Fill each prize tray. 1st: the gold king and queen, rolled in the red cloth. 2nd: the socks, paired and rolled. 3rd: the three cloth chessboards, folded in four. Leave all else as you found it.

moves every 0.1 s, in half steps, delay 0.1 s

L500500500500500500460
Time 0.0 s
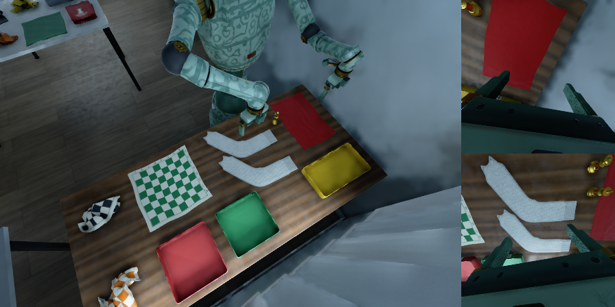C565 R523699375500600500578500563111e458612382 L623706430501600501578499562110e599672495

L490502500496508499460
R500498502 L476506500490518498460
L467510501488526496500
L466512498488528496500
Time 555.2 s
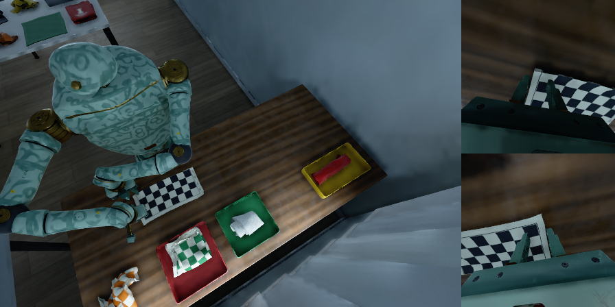C565 R399741282495599509413500450036e336658271 L384742308505599491586500550035e449685337

hold
R500508500 L502510500
R498520500498500500500 L506520501502500500500
R496526499 L506524499504500503500
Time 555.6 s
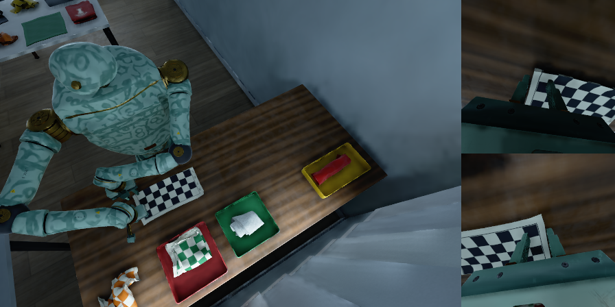C565 R399741282495599509413500450036e336658271 L384743307506599491586500550035e449685337

R496524499498500498500 L504524499
R498524500496500497500 L502524500502500502500
R498522502 L500522502
R500514502498500500500 L500514502502500500500
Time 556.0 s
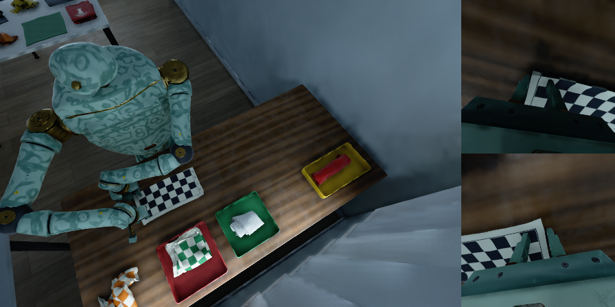C565 R399747282496600507413500450036e336661271 L385749307504600493586500550035e450689339

hold
L500500500
hold
R500500500 L500502500
R500504500 L500506500
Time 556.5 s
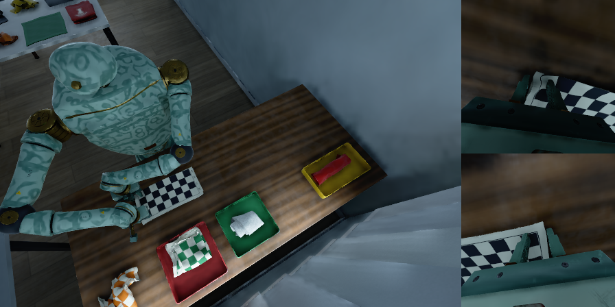C565 R399749282496600506413500450036e336662271 L385750307504600494586499550035e449690339

R500506500 L500508500
R500506500
L500508500
hold
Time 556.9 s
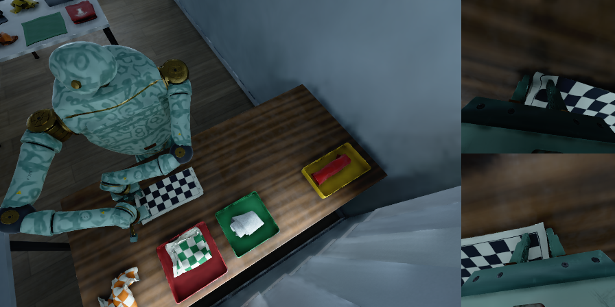C565 R399749282496600506413500450035e336663271 L385750307504600494586499550035e449690339

hold
R498504500503500496497 L500508500503500496497
R498504500504500490500 L500508500503500492500
R498504500503500492497 L500506500503500494500
L500506500500500498497
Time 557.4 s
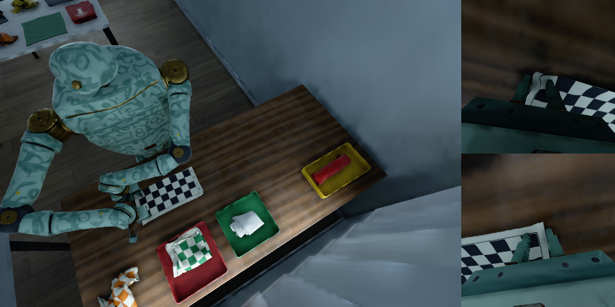C565 R399750282500600508414504450032e334664272 L385751307507600496586496550032e447689339

R498502500500500500497
R498502500 L500506500498500500497
R498502500500500502497
L500506500500500500497
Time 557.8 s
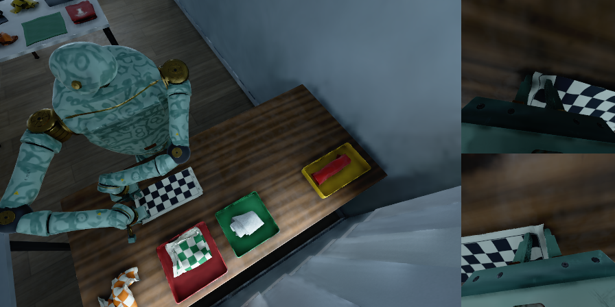C565 R399750282502600508414506450024e333664272 L385751307508600496586495550027e447689338

R500502500500500502497
L500506500500500500497
R498504500500502500497
L500506500500500500497
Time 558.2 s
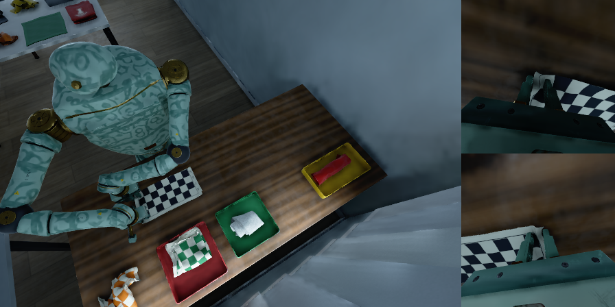C565 R399749282501600508414505450021e333664272 L385751307508600497586494550023e446689338

R498502500500500500493 L500506500500500502493
hold
R498504498500500502496 L500508502498500500493
hold
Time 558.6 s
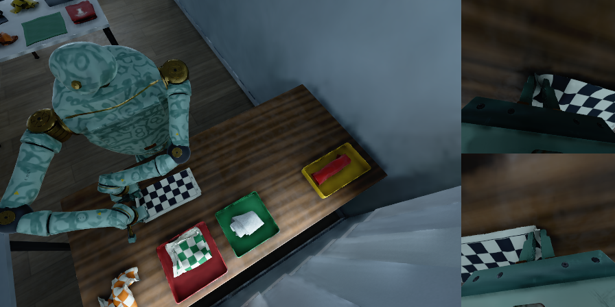C565 R399749282501600508414505450012e333664272 L385750307508600497586495550017e447689338

R498504500500500500497 L498508500500500500496
hold
L500508502500500500497
hold
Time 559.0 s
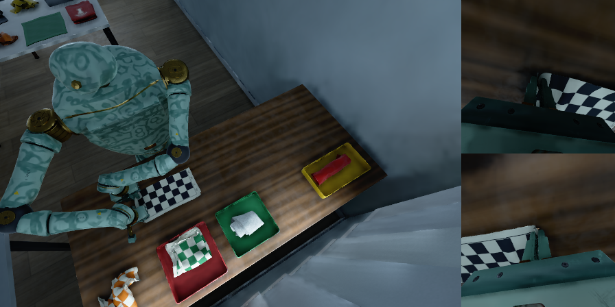C565 R399749282501600508414505450004e333664272 L385750307508600496586494550005e446689338

hold
R502492500502500502504 L502496502500500502500
R504478503501500504500 L503484505498500502497
R506470503501500504500 L505474505496500501500
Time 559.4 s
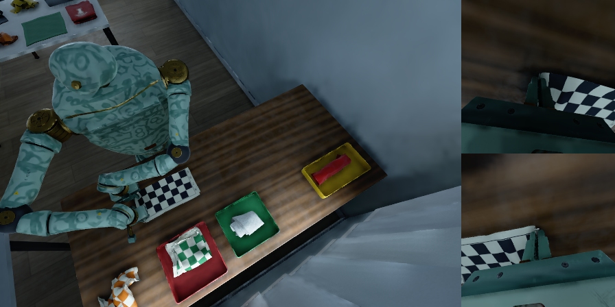C565 R399749282501600509414505450004e333663272 L385750307508600496586495550004e447689338

R505468505501500504500 L505468505
R505468505 L505468505498500502500
R507470505499500504500 L507470505498500502504
R509470506 L507470505498500502500
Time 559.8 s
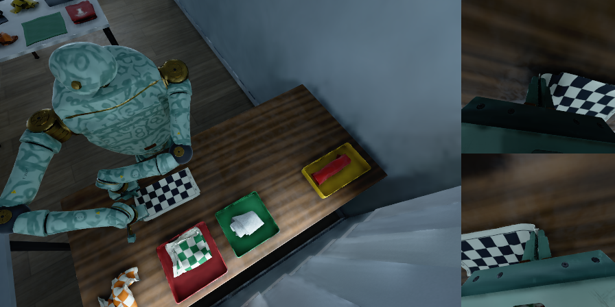C565 R400742283498600509413503450004e334660271 L387744308507600493587497550003e450685337

R507470505499500504500 L507470505498500502500e514490498
R508472503 L507472505498500502500
R508472503499500504500 L505474505
R504482503 L503482505
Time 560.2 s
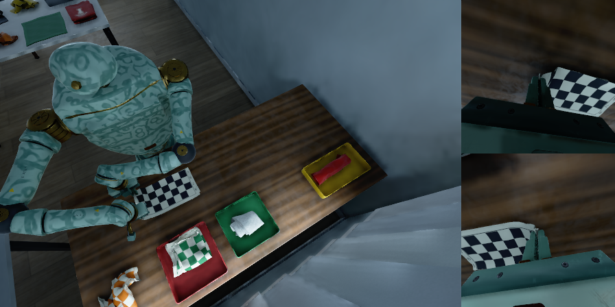C565 R402735284495599509413500450004e337655271 L388737309506599491587499550003e454681336

hold
hold
hold
hold
R506484503 L504484503498500502500
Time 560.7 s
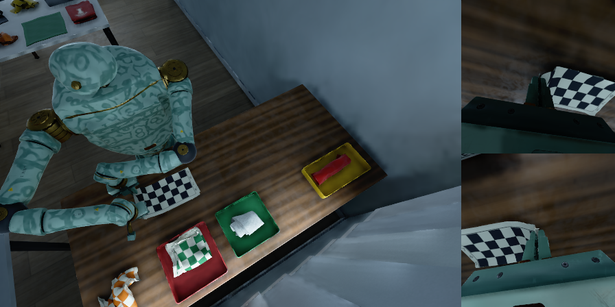C565 R402734284494599509413500450004e337654271 L389735309506599491587499550003e454680336

R511468506500500502500 L509468506495500503500
R513460508499500504500e518468503 L513460508
R513460508499500506500 L512460510498500502500
R513462508 L513462508498500502500
